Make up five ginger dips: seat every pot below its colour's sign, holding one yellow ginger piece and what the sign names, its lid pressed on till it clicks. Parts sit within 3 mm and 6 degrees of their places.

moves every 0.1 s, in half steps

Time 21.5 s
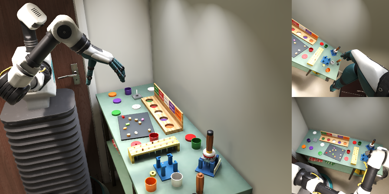C528 R459605478500600500597500526096t515488623i521606624m504606625r487607622l472604602e376607478

R500496504
R500492502e502498500
R498480502e500486500
R498464502e498468498
R498448504e492444502
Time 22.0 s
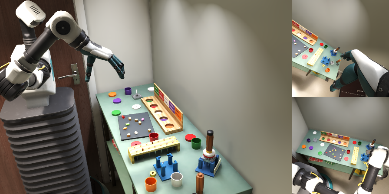C528 R459601478500600500597500526096t515488623i521606624m504606625r487607622l472604602e375603478

R500438504e486422506
R500440502e490428506
R502446502e496442502
R504450502e500452498
R504450502e500450500
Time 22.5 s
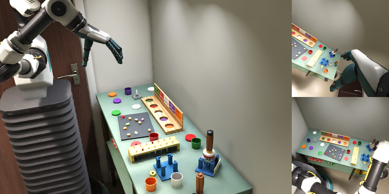C528 R459587478500600500597500526096t515488623i521606624m504606625r487607622l472604602e372585479

R502452504e500452500
R502454506e502458498
R502460506e506470494
R502470504e514490488
R502484502e512502490
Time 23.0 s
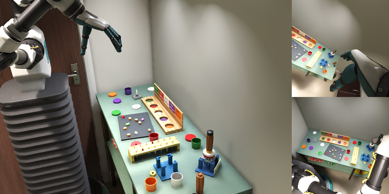C528 R459577478500600500597500526096t515488623i521606624m504606625r487607622l472604602e372575478

Re508506496
R502500504
hold
hold
hold
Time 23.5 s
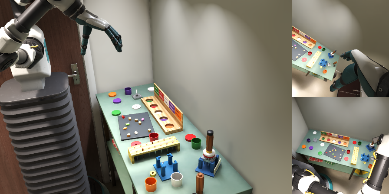C528 R459578478500600500597500526096t515488623i521606624m504606625r487607622l472604602e372576478

hold
Ri501500500r500494501l500499500
Ri502500500m501500500r500467498l502482507
Rm502500500r502439474l505451500
Ri502500500m502500500r502446453l507438474
Rr504471452l505458454
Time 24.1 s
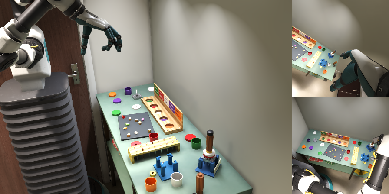C528 R459578478500600500597500526096t515488623i523605624m506606625r489546596l475553601e372576478

Rr502493474
Rr500499492l501500481
Rr500500495l501500493
R502498504
R504502504
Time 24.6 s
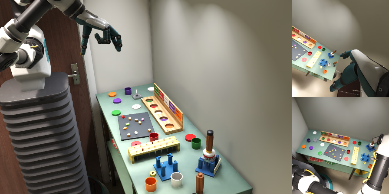C528 R459577478500600500597500526096t515488623i524605624m506606625r490540568l479539560e372576478

R508508504500500502500
R514518502
R520528502502502504500
R528538504502502506500
R532548506502502506500
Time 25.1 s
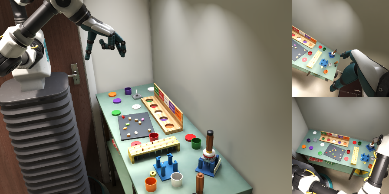C528 R463583478497600501597502525096t515488623i524605624m506606625r490540567l479539560e376579477

R536558508502502506500
R540566512502502508500
R544576513502504510500
R546584517502504510500e544560503
R546592523504504510500e550574507
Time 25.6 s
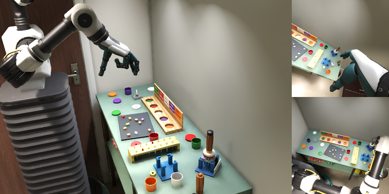C528 R473602480490599504597509523096t515488623i524605624m506606625r490540567l479539560e386592477

R546598527504504510500e550578511
R548606533502506510500e546586517
R546610537500506508500e548586523
R544610543500506508500
R539614548502508508500
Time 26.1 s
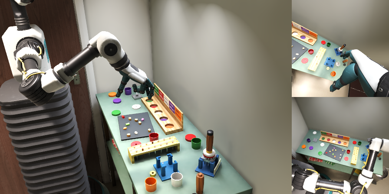C528 R484629487482598507597516518096t515488623i524605624m506606625r490540567l479539560e398613481

R537616556502508506500
R533612558498510504500
R533606560496512502500
R531600560496512498500
R531594562494514496500
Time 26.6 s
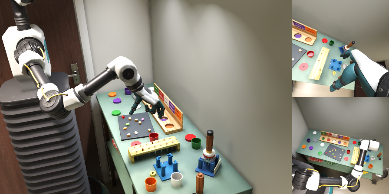C528 R494658502479598508598520509096t515488623i524605624m506606625r490540567l479539560e406637494

R527584562492516494500
R523574564492516492500
R517568566492516490500
R513562568494516490500
R509554566494514490500
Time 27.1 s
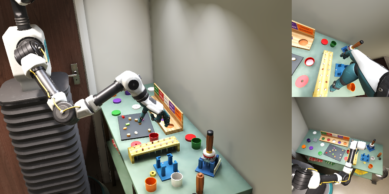C528 R500677518487599505599514495096t515488623i524605624m506606625r490540567l479539560e408657512

R505548566494514492500
R501538564494514492500
R497532560496512492500
R493526556496512492500
R493520552496510492500
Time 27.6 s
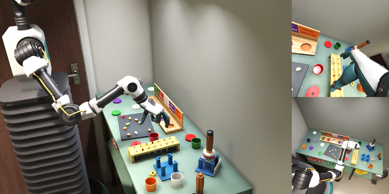C528 R501688533494600502598506483096t515488623i524605624m506606625r490540567l479539560e406669530

R491516548496510494500
R492512542498508494500
R492508536498508496500
R494504528498506496500
R494502522498504496500
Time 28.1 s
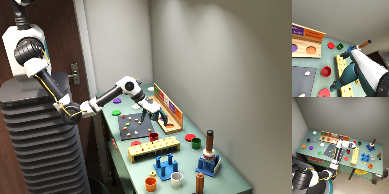C528 R500692543499600500597501476096t515488623i524605624m506606625r490540567l479539560e403674542

R494500516500504498500
hold
R498498504
hold
hold
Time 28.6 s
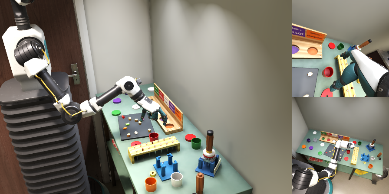C528 R499692545499600500597501474096t515488623i524605624m506606625r490540567l479539560e402675544

hold
hold
hold
R496494502
R496492504
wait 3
R498512502t500510501i500486501m500489500
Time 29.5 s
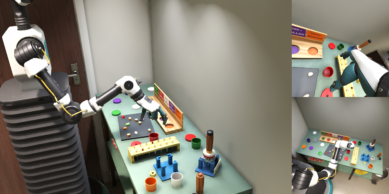C528 R499692545499600500597501474096t515488623i524605624m506606625r490540567l479539560e402675545

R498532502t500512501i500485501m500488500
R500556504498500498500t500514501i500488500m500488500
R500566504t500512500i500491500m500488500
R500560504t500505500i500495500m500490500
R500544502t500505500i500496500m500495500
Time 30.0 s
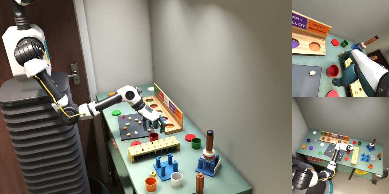C528 R500706545500600500597500474065t515506624i524586626m506586625r490540567l479539560e398677546

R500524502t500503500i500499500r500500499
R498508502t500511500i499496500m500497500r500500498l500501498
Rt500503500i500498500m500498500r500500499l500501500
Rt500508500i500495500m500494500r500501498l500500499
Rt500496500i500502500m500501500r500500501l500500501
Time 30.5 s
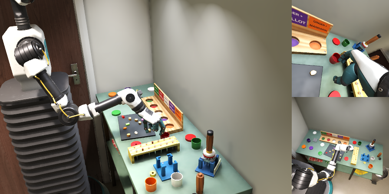C528 R500708545500600500597499474052t515514625i524581626m506582625r490540565l479539559e398677547

R504494502500492500500i500502500r500500501
R514488502500476500500l500500501
R522486502500464500500m500501500
R526488502500460500500
R526494504500460500500
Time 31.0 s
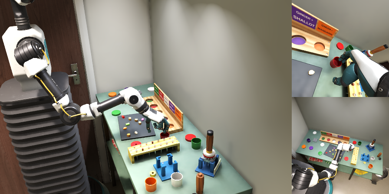C528 R504707546500600500600500498060t515509625i524584625m506585625r490540566l478539560e401675543

R528494504500460498500
R526496504500460498500
R526494502500460500500
R526498504500460500500
R524504502500462500500
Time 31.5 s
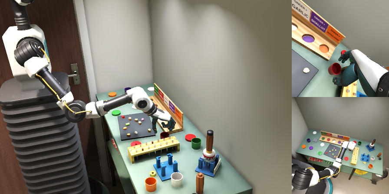C528 R512707546500600500595500532060t515509625i524584625m506585625r490540566l478539560e409669539

R516506504502470500500
R508500502500484500500
R500496502
hold
hold
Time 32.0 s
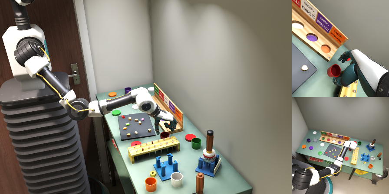C528 R513708547500600500591500542060t515509625i524584625m506585625r490540566l478539560e413667539

hold
hold
R498498500
hold
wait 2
R496520500t500505500i500495500m500495500
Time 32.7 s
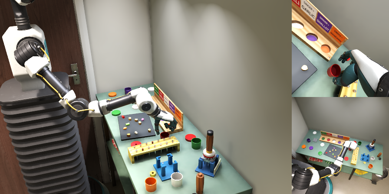C528 R514708546500600500591500542060t515509625i524584625m506584625r490540566l478539560e413667539

R496542500
R496540502t500505500i500495500m500495500
R498520502t500504500i500495500m500495500
Rt500504500i500495500m500495500
Rt500504500i500495500m500495500
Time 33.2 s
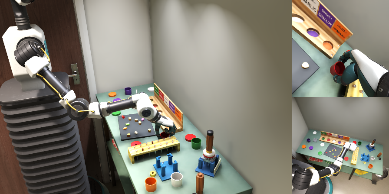C528 R513716546500600500591500542046t515516625i524576626m506576625r490540566l478539560e413667540

Rt500504500i500495500m500495500
Rt500499500i500499500m500495500
Rt500504499i500498499m500498499
Rt501512498i499495499m500497498r500501498l500500498
Rt501519497i499492499m500495498r500500497l501500497
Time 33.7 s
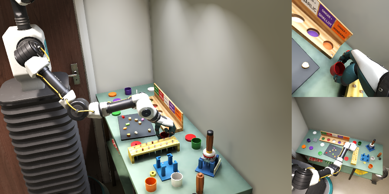C528 R513716546500600500591500542042t515517624i524574625m506573625r490540566l478539559e413667540

Rt501518497i499491499m500493498r500500497
Rt501518497i499490498m500491498r500500497l501501497
Ri499489498r500500497
Rr500500497l500500498
Ri499490498m500492498r500500497l500500498
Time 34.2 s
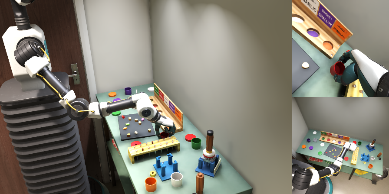C528 R513716546500600500591500542040t515518624i524573626m506573625r490540560l479540555e413667540

R498494502t501513498i499493499m500495499l500500498
Rr500501497l500501498
Rl500501498
hold
Rr499501499l500501499
R498490500
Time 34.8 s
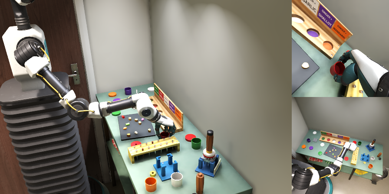C528 R513716546500600500591500542041t515518624i524574626m506573625r490541557l478541551e413667540

R498480500
R488470498500506500500r500501499
R468462496500518500500
R446462491500528500500
R432464489500534500500m500494498r500501499
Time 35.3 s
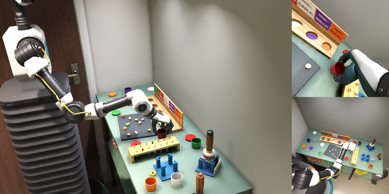C528 R508709545500600500595500532041t515518624i524574626m506573625r490542556l478542551e406671537

R424470489500538500500t501515497i499491498m500493498
R420474489500540500500t501517497i499490498m500492498
R424476489500536500500t501518497
R434480489500532500500
R454484491500524502500
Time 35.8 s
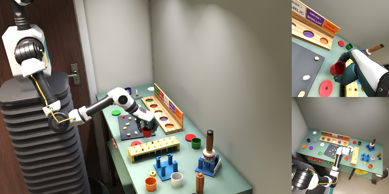C528 R490703542501600500600499501041t515518624i524573626m506573625r490543556l478542551e389677531

R476492498
Rt501515497i499492498m500493498
R500498502500500500500t501513498i499493499m500495499
R500498502
hold
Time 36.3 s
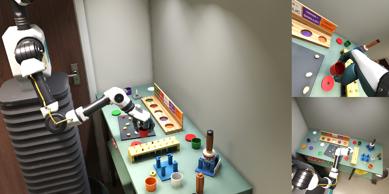C528 R487702541501600500600499495041t515518624i524574626m506573626r490543556l478542551e387678530

Rm500494498
hold
R500498502
hold
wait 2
B500500502
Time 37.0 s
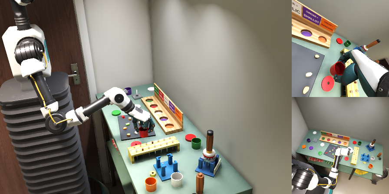C528 R487702541500600500600500496041t515518624i524573626m506573625r490543556l478542551e387678531

B498499509
B496497520
R498498502 B494495532
B492493542
B490492552
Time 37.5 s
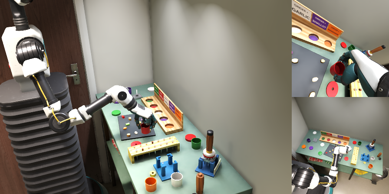C528 R490703551500600500600500504041t515518624i524573626m506573625r490543556l478542551e391678532

B488491560
B487490568
B486489574
B486488578
B485487582
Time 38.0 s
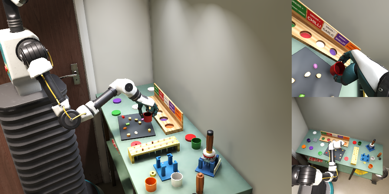C528 R492703580500600500596500528041t515518624i524573626m506573625r490543556l478542551e401678537

B484486584
B484487583
B485487581
B486488579
B486488575
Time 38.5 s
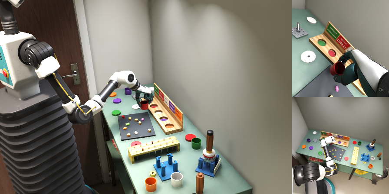C528 R487703613500600500583499555041t515518624i524573626m506573625r490543556l478542551e412678546

B487490569
B488490562
B490492554
B491493545
B493495535
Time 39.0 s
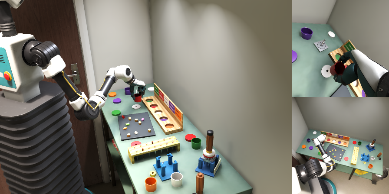C528 R476703636500600500570500572041t515518624i524573626m506573625r490543556l478542551e417678555

B496497523
B498499512
hold
hold
hold
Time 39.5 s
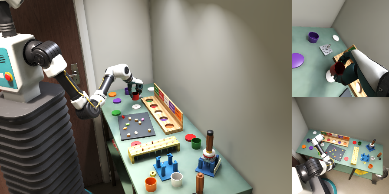C528 R473703641500600500567500575041t515518624i524573626m506573625r490543556l478542551e418678557

R502498499500502500500
R509498495500516500500
R519498492500532500500
R525498490500540500500
R525498490500542500500
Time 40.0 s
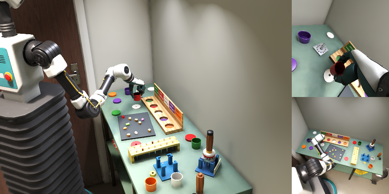C528 R477703639500600500579500562041t515518624i524573626m506573625r490543556l478542551e418678559

R527498489500542500500
R527498489500542500500
R527498489499542498500
R525498490499540498500
R525500490499540498500
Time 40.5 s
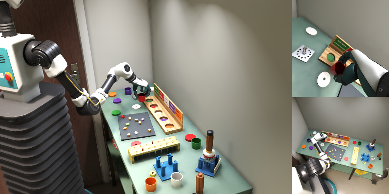C528 R483703637500600500595500533041t515518624i524573626m506573625r490543556l478542551e417678565

R527498489500542500500
R527500489500542500500
R527498489500542500500
R525500490500540500500
R524500488500540500500
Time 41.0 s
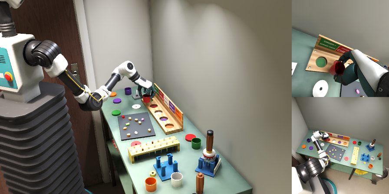C528 R492704634500600501600500493041t515518624i524573626m506573625r490543556l478542551e420675573

R524502488499540498500
R527500489499542498500
R527504489500542500500
R524506488500542500500
R520512489500542500500
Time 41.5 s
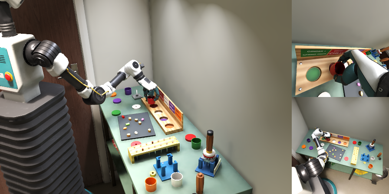C528 R499706631500600500591500458041t515518624i524573626m506573625r490543556l478542551e423670581

R517514492500538500500
R508508494500524500500
R500500497499510498500
hold
hold
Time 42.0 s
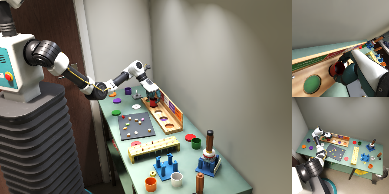C528 R501708630500600500582500442041t515518624i524573626m506573625r490543556l478542551e425667586

hold
hold
R499504498
R499510498
R497518500
